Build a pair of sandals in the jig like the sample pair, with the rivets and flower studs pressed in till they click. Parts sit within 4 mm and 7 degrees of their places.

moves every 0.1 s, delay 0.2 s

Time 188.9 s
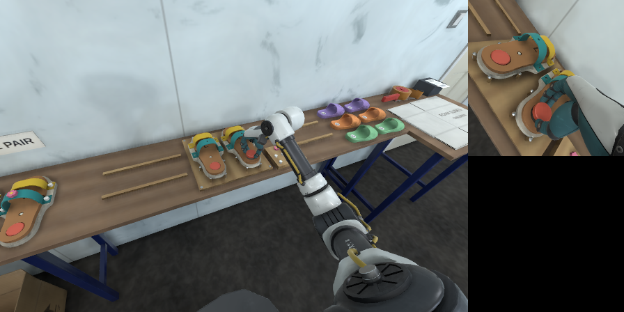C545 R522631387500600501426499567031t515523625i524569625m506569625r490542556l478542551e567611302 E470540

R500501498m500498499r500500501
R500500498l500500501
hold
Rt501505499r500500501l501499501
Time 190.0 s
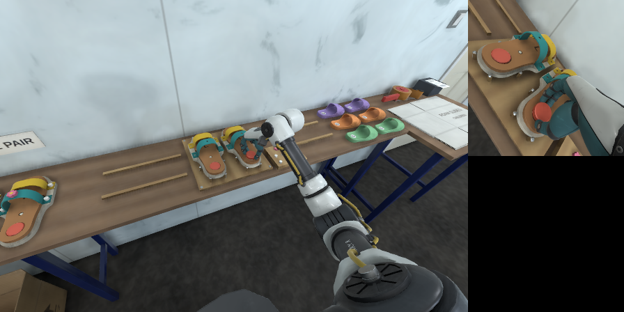C545 R522633387499600501426499567033t515522625i524570625m506571625r490542558l478542553e568611301 E470540

Rt500494500i500506500r500498503
Rr500498506l501498503
Rt500499500r500499505l500499503
Rr500500504
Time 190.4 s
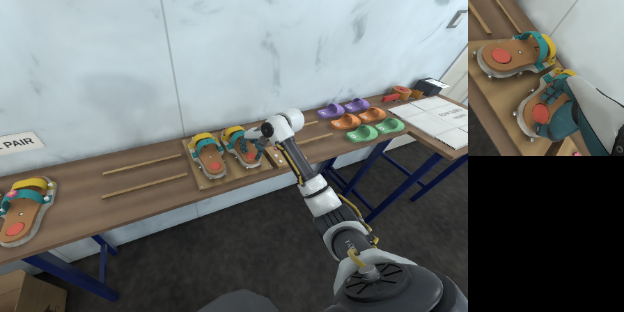C545 R522633387499600501426499567047t515515625i524577625m506578625r490540560l478541554e568611301 E470540

Rr500500502l500500502
Rm501500500r500500502
Rr500500502l501500502
hold
hold
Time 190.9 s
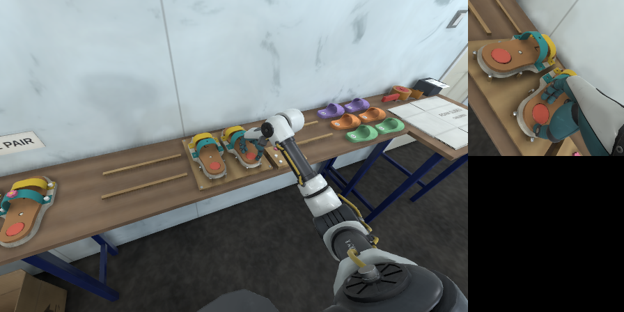C545 R522633387499600501426499567047t515515625i524577625m507578625r490540566l479540558e568611301 E470540

R500492499l500500501
R500487499
R500485499l500499501
R499487499
R499491499
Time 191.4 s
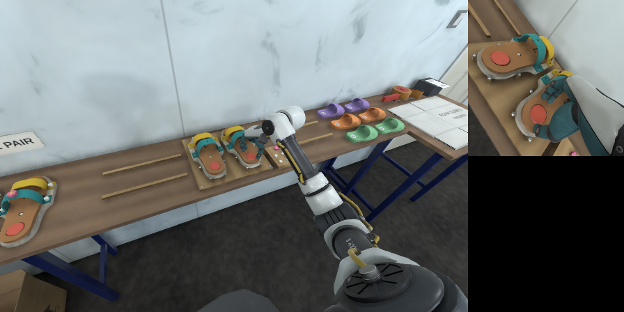C545 R522629387499600501426499567047t515515625i524577625m507578625r490540566l478540559e568610302 E470540

hold
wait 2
Ri499502501m500499500
Rt501494501i498509502m499489495
Rt500484501i495519501m498474480
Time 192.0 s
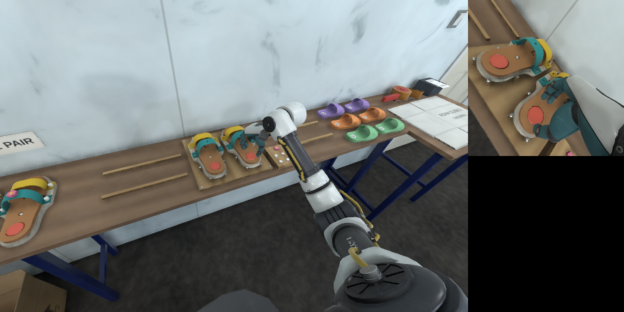C545 R522627387499600501426499567048t515515625i524579626m507577625r490540566l478539559e568609303 E470540

Rt500477499i494523498m499468460
Rt500479497i493519496m501479460
Rm501490473
Rm501498486
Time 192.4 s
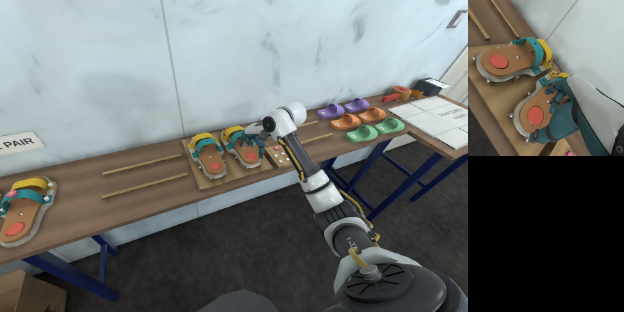C545 R522627387499600501426499567067t515492624i517603624m506545584r490540566l478539559e568609303 E470540

Ri499501500
Rt500499500m500500496
hold
hold
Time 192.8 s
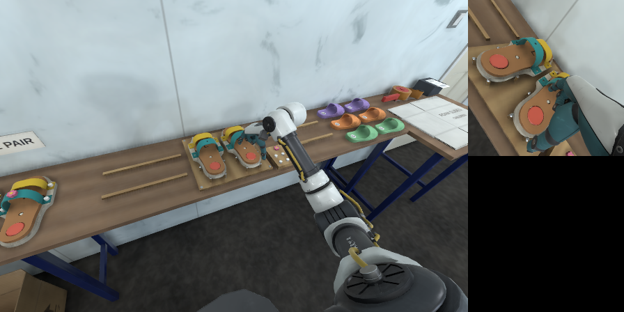C545 R522628387499600501426499567072t515488623i515606624m506543575r490540566l478539559e568609303 E470540

R500497498t500502501i500499501
R503490499t500515501i500489502
R508485499501498499500t500516500
R521491499503493498500t500513499i500485497
R536503499504487497500t500508494i500488492
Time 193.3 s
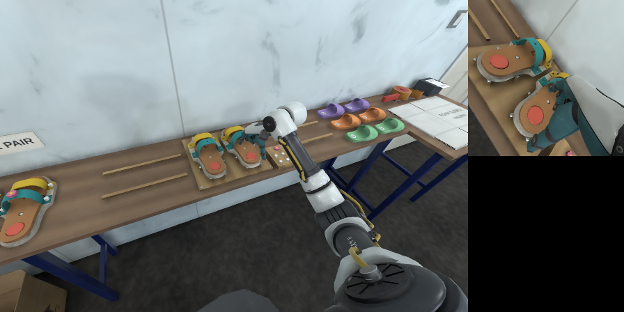C545 R523625387499600501426499567060t515496625i515599625m506543575r490540566l478539559e570608304 E470540

R549513499505483496500t501511487i500488486
R551517499506483496500t501511484i501489485
R547520499505484497500t501510488i501490490
R538521499504486497500t501512493i502490495
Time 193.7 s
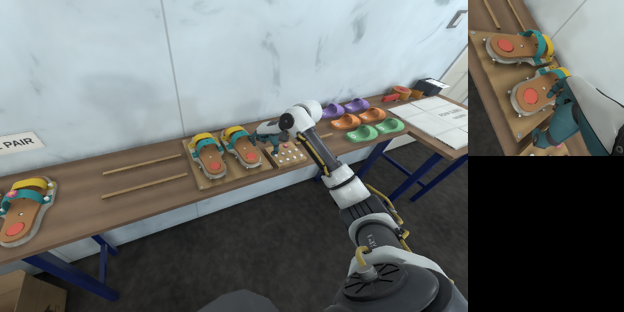C545 R541629387504600508413499549033t516513613i515580612m506543575r490540566l478539559e588597300 E470540

R523521499503492498500t501510498i501491499
R510519499t501504499i501495500
R503511498i500496500
Rt500499500
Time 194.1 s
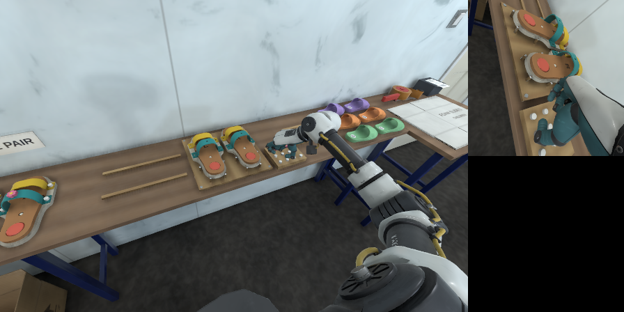C545 R552638388505599513407500537017t517524606i517570608m506543575r490540566l478539559e593593297 E470540

hold
Rt500504500
Rt500502499i501497499m500500499r500500499
R499502499t500501500i500499500r500500499
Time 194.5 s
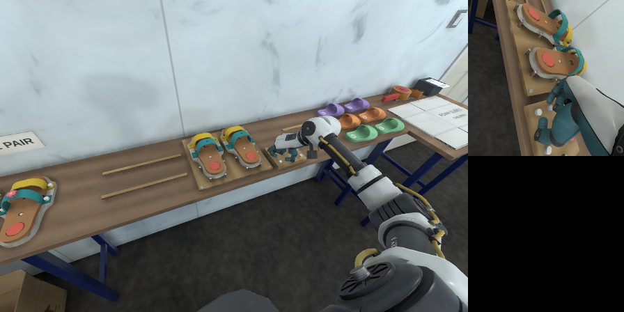C545 R553640388505599513407500538014t517526606i517567607m506543574r490540566l478539559e593593297 E470540

R499508499t500502499i501497499m500500498r500500498l501500499
R499511499t500501501i499501501m500500501r500500501l501500500
R499511499t500501500r500500501
R499507499l500500501
Ri500501500
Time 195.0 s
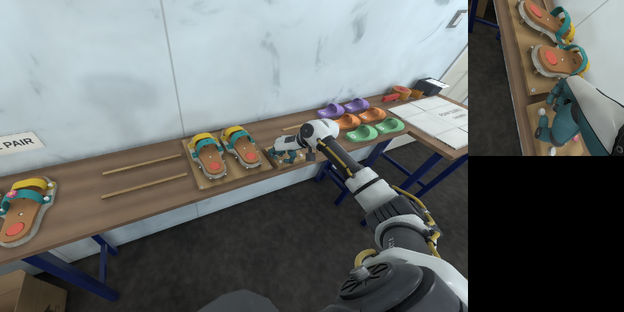C545 R553644388505599513407500538012t517527606i517566608m506543573r490540565l479539559e591596297 E470540

R500500498
Rt500505500i500496501
R500500498
hold
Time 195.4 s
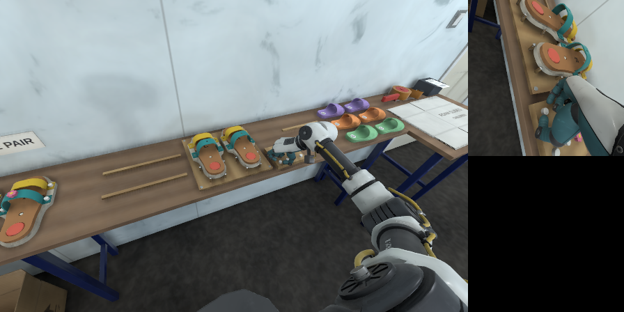C545 R553645388505599513407499538012t517527606i517566607m506543574r490540566l479539560e590597297 E470540

Rt500503500i500495500
Rt500497500
Ri500496500
Ri500496501
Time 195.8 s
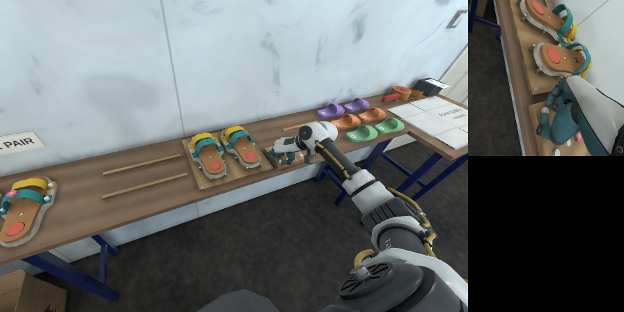C545 R553645388505599513407499538006t517530606i518560607m506543574r490540566l479539560e590597297 E470540

Ri500496501
Ri500496501
Ri500496500
Ri500495500
hold
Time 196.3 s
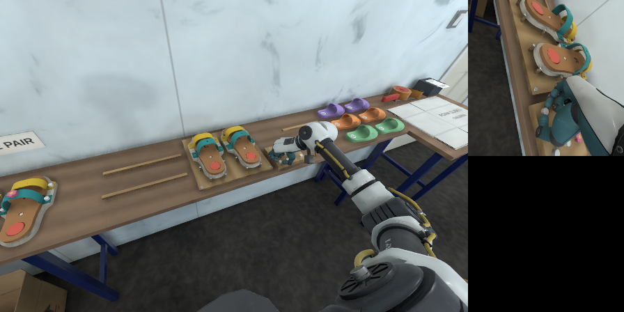C545 R553645388505599513407499538006t517528606i519556607m506543574r490540566l479539560e590597297 E470540

Ri500496500
Rt500503499i500499499m500501499r500500499l500500499
Rt501505499i501498499m500500497r500500497l500500497
Rl501500497
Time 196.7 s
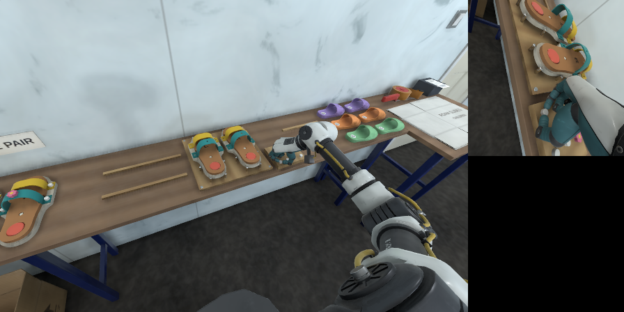C545 R553645388505599513407499538004t517529606i519553607m506543574r490540566l479539559e590597297 E470540

Rm500500497r500500497
Ri500497499m500500497r500500497l501501497
Rm500500497
Rm500500497r500500497
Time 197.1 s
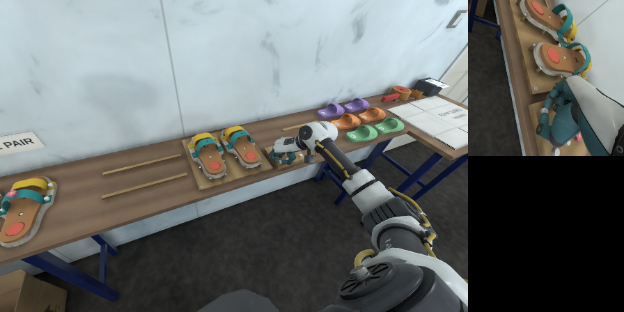C545 R553645388505599513407499538003t518531606i519554607m506543570r490540562l479540556e590597297 E470540

R500498498m500500497r500500497l500500498
R500494499
R500490499m500500497r500501498l500501498
R500487499i501495498m500501498
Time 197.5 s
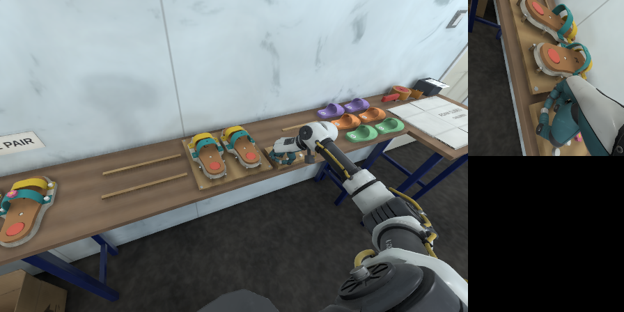C545 R553644388505599513407500538003t518531606i519555608m506543567r490540559l479540553e591596297 E470540

R499483498t499500499i500497498r500502499
R499477498m500500501r500501501l500500501
R498469499m500500502
R494462501r499500502l500499502
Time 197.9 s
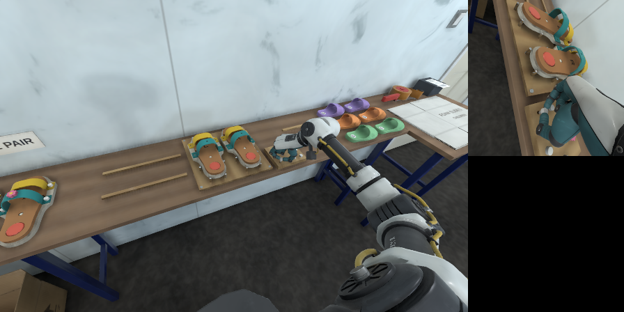C545 R553637388505599513407500538003t517531606i519554607m506544565r490542558l479541553e593593297 E470540

R483463505499504500500m500500502
R470472510499512500500
R458483515500517500500
R452489518501519500500
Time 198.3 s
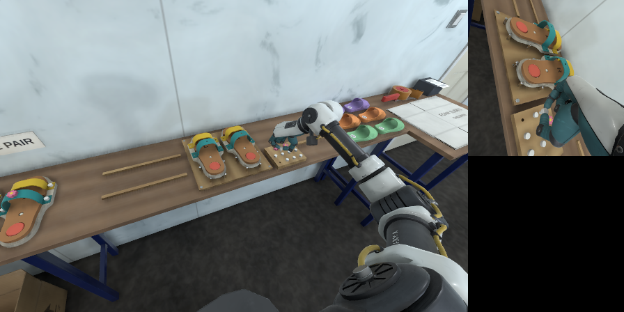C545 R544624391506599512412500547003t517530606i519554607m506544567r490541560l478540554e589593302 E470540

R448490519501519500500
R448491518500520500500
R449491518500519499500
R449491518501519499500i501497499
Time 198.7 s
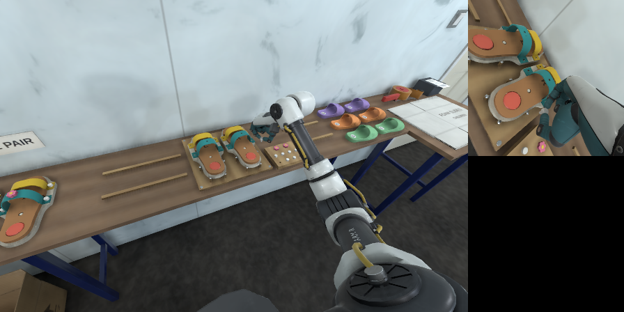C545 R524621399509599509428500570003t517530606i519554607m506544568r490541560l478540554e561606309 E470540

R449492518501519499500t500502499i501496498m500500499r500500499l501501499
R449492518501520499500i501495498m500501498
R451494518501519499500t500503499r500501498l500501498
R454499516501519499500m500501498
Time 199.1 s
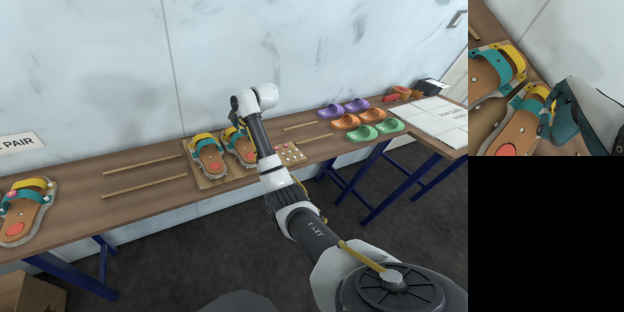C545 R503618407511599507450500587003t517531606i519554608m506544566r490541559l479541554e530605314 E470540

R463506513501515500500t500502499
R474514508501509500500
R486522505501505499500
R493529502
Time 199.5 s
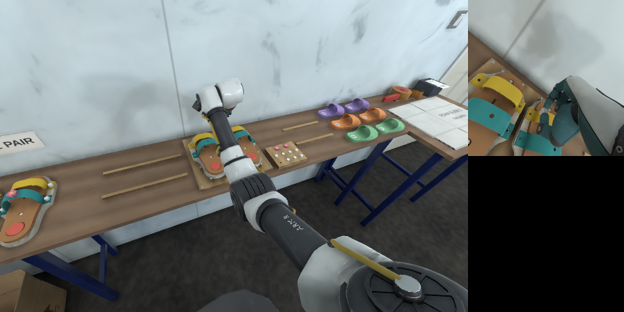C545 R491620412512599505466500594003t517531607i519554608m506545565r490542558l478541552e514598315 E470540

R496530500
R498526499
R500516499
R500507498
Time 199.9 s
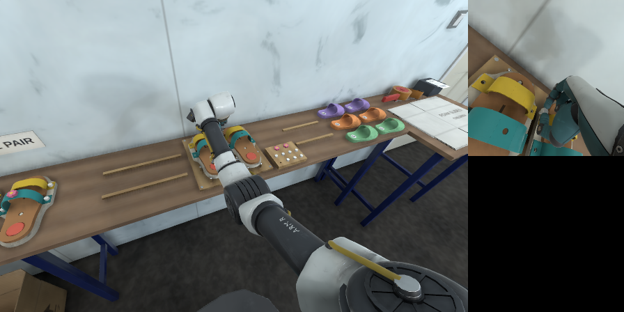C545 R489633413513599505468500595003t517531607i519554608m506545565r490542558l478541552e512600313 E470540

R500500498
hold
hold
R498499500
R496500501
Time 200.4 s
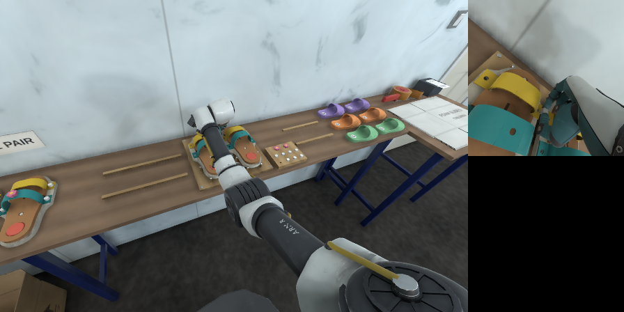C545 R489635413513599505468500595003t517531607i519554608m506545565r490542558l478541552e512601312 E470540

R496500501
R497500500
R499500499
R499500498
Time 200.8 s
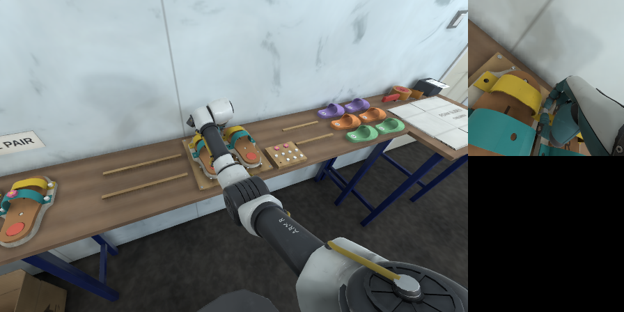C545 R488635414513599505468500595003t517531607i519554608m506545565r490542558l478541552e511600313 E470540

R500501498
R500502498
R500502498
R500502498
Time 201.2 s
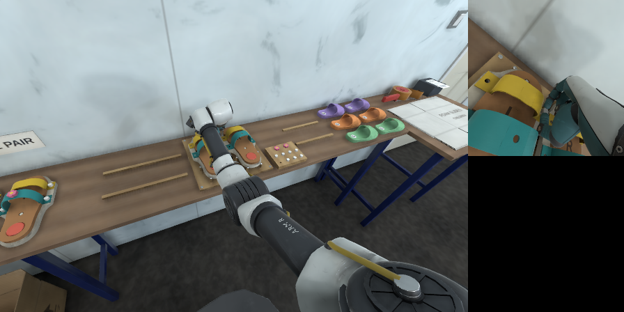C545 R487637414513599505468499595003t517531607i519554608m506545565r490542558l478541552e511600313 E470540

hold
R500499498
hold
hold
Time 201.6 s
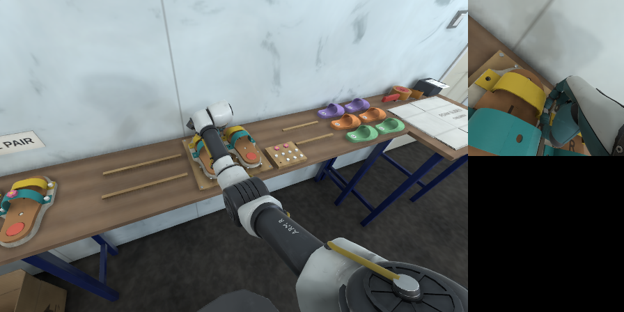C545 R487638414513599505468499595003t517531607i519554608m506545565r490542558l478541552e511600313 E470540

Rt500501499i500497498
Rt500499500i500499500
Rt500498500i500502500
Rt500495501i500504500
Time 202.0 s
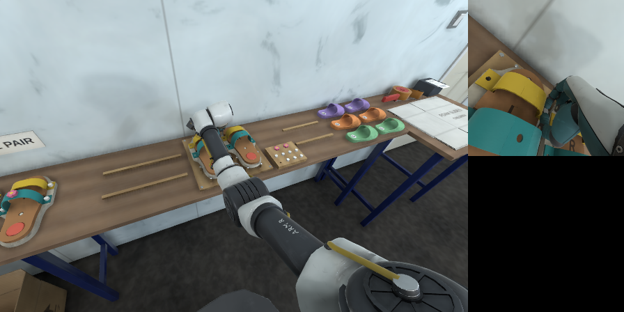C545 R487638413513599505468500595003t517531607i519554608m506545565r490542558l478541552e512601312 E470540

Rt500494500i499511499m500500502r500500502l500500502
Rt500496499m500499505l500500503
Rt500502499i499506500m500500506r500497504l501498505
Rm500500506r500498504
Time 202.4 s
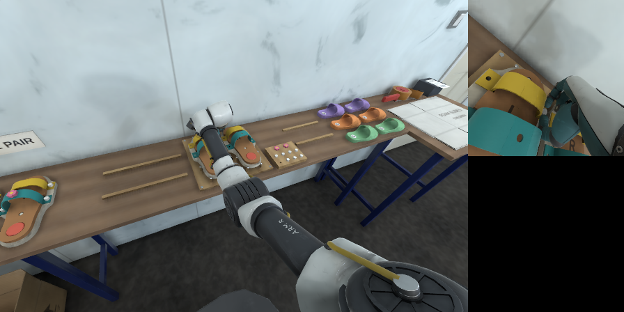C545 R487638413513599505468500595012t517526607i518561608m506545566r490542559l478541553e512601312 E470540

R500496499500500501500m500499505r500499504l500499502
R499493500502499501500m500499503r500501503l500500502
R499492503504499502500t500501500r500500502
R498494505506498504500r500500502
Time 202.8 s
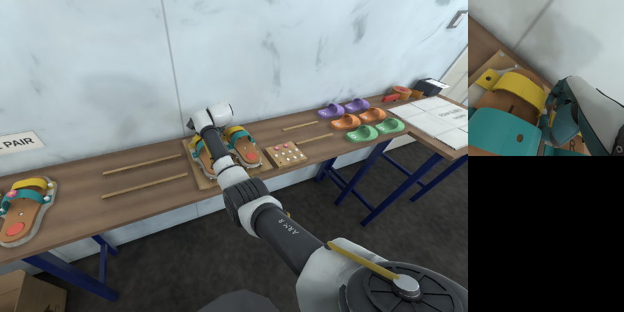C545 R487637414512599506467498594011t517528606i518565608m506543574r490540564l478539558e512601312 E470540

R498495506507498504500l501500501
R498498504505498503500m500500501
R499501502503499502500
R500504500
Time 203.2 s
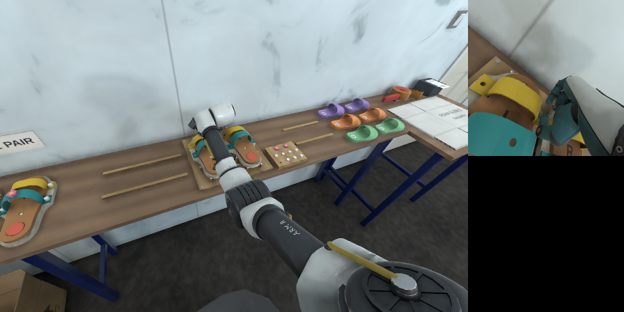C545 R486636417507599514465489593010t517529606i518565608m506543574r490540566l479539559e513602312 E470540

R500505499
R500505499
R500508499t501500501
R500510499
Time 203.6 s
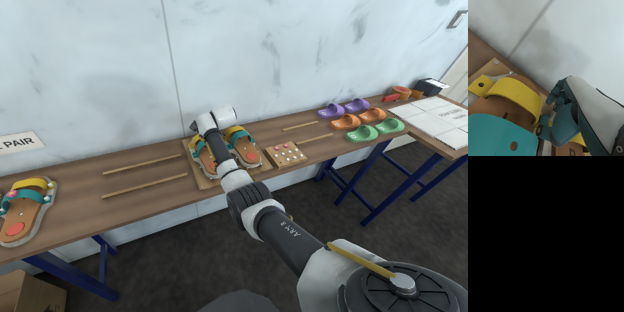C545 R486637418506599516465488593009t517530605i518565608m506543574r490540566l479539559e514603312 E470540

R500513499
R501515499
R501516499t501498504
R501517499
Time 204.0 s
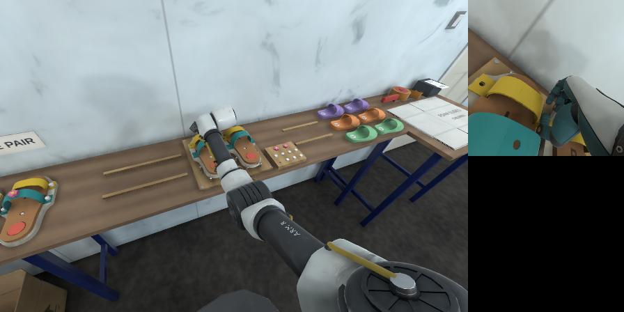C545 R486638418506599516465487593008t517531604i518565608m506543574r490540566l479539559e513603313 E470540

R500518499t501497505
Rt501496506
R500517500
Rt501495507
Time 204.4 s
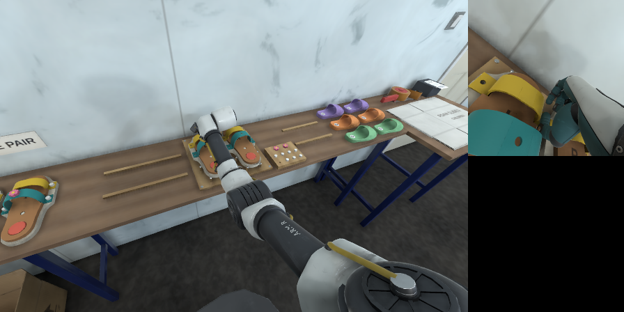C545 R486638419506599516465487593007t517532603i518565608m506543574r490540566l479539559e513603314 E470540

Rt501494508
R500516499
R500506498t500494508
R499492498t500494508
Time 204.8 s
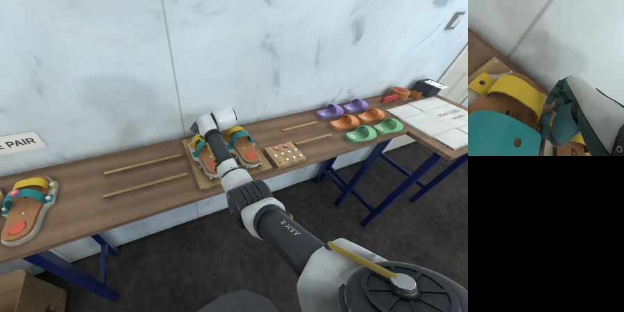C545 R486638419506599516465487593008t518531604i518565608m506543574r490540566l479539559e513602314 E470540

R499471498t500493507
R501453497t500491504i500502500
R511449494501503500500t500498497
R523463492500506500500t500502495
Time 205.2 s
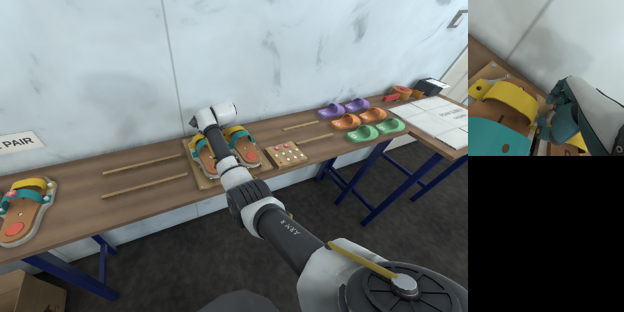C545 R486628417506599515465488593015t518524612i518565608m506543574r490540566l479539559e513601312 E470540

R539484490499509500500t500504495
R550498489498511500500
R557505488497513500500
R557504487497513500500
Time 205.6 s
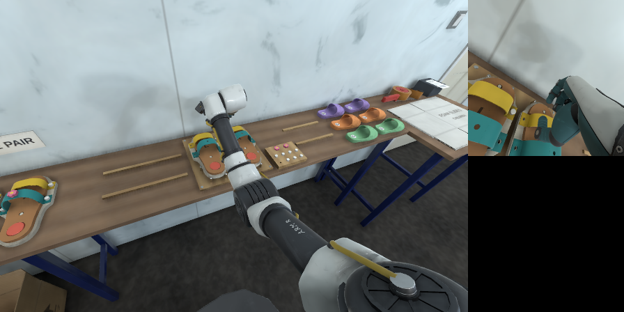C545 R504620413508599512478490597014t518526607i518567608m506543575r490540566l479539559e522605313 E470540

R557505487498513500500
R556505487498513500500
R557505487497514500500
R557505487497514500500
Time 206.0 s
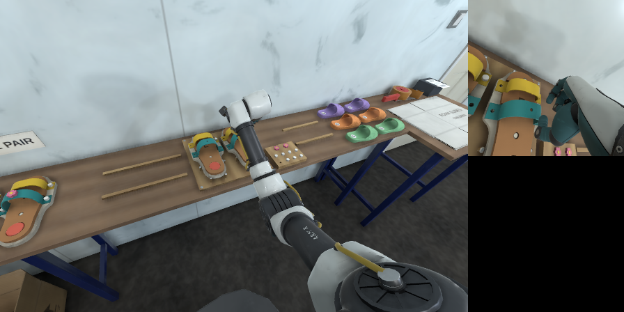C545 R528623408509599508497493600013t518527607i518567608m506543575r490540566l479539559e539610310 E470540

R557505487498514500500
R557505487498513500500
R558505487498513500500
R556505487498513500500
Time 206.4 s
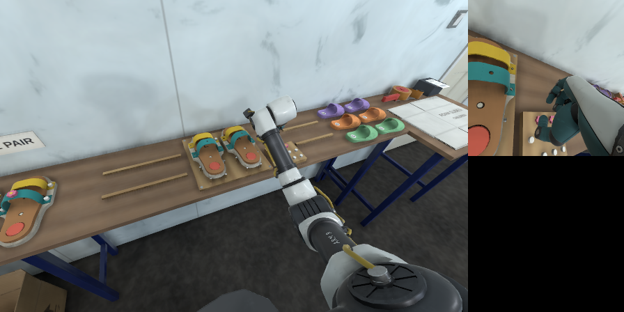C545 R552626403510599502517496599013t518527607i518567608m506543575r490540566l479539559e559611306 E470540

R554506488497513500500
R551509489497513500500
R538515491498509500500
R524521493499505500500
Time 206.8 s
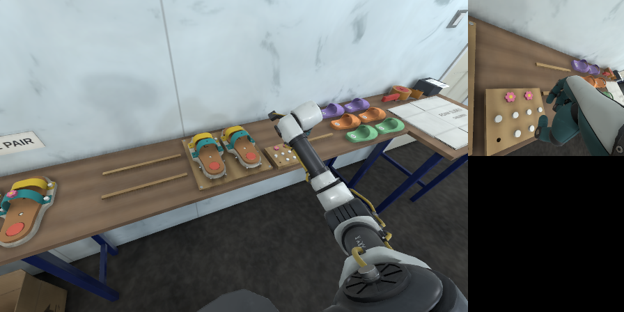C545 R573630398509600497535500594013t518527607i518567608m506543575r490540566l479539559e577605301 E470540

R511523496500503500500
R504520498
R501512498
hold
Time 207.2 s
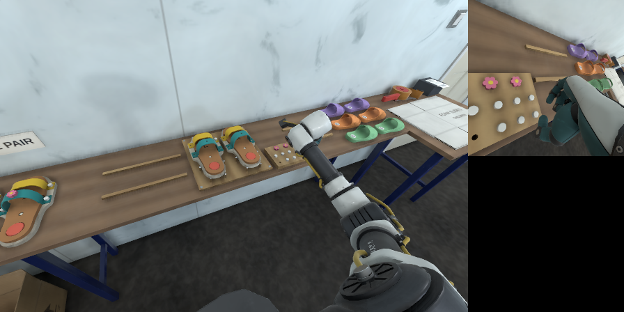C545 R578638397509600496538500592013t518527607i518567608m506543575r490540566l479539559e581605298 E470540

hold
hold
R499498499
R499501499
R499508499500499499500
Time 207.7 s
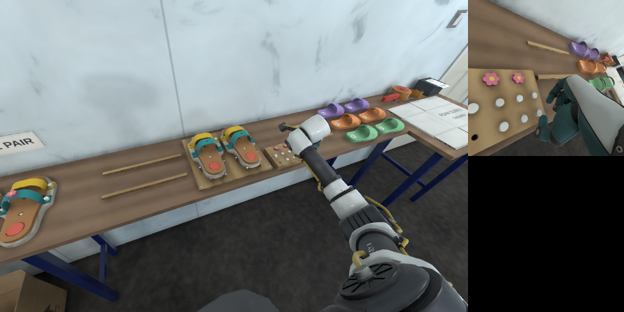C545 R578640397509600496538500593013t518527607i518567608m506543575r490540566l479539559e581606297 E470540

R499512498
R499512498
R500507499
R500502499
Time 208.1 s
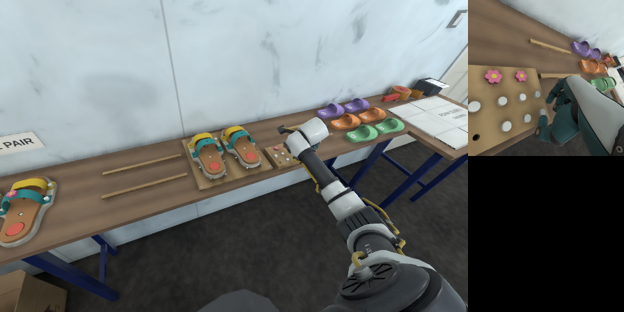C545 R578644397510599496537500593013t518527607i518567608m506543575r490540566l479539559e579608297 E470540

Rt499500499
Rt500504499i500496500
Rt500504500
hold
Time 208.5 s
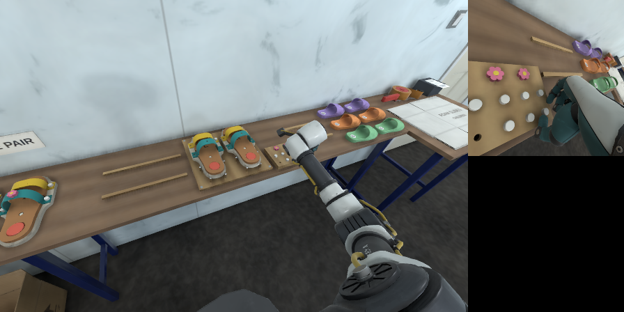C545 R578645397510599497537500593011t517528606i518565607m506543575r490540566l479539559e579608297 E470540

Rt500503500i500496501
Ri500496501
Rt500502500i500496501
Rt500497500i500496501
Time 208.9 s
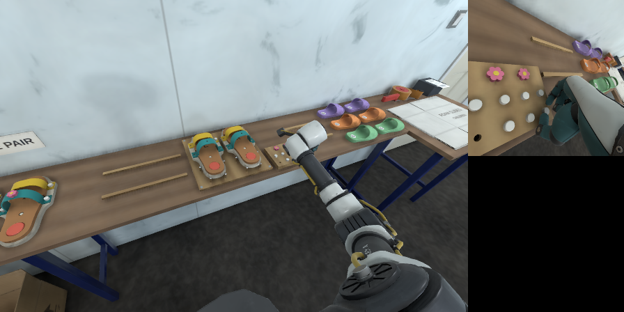C545 R578645397510599497537500593005t517531606i518561607m506543575r490540566l479539559e579608297 E470540

Ri500495500
Ri501495500
Ri500495500
Rt500501500i500500501
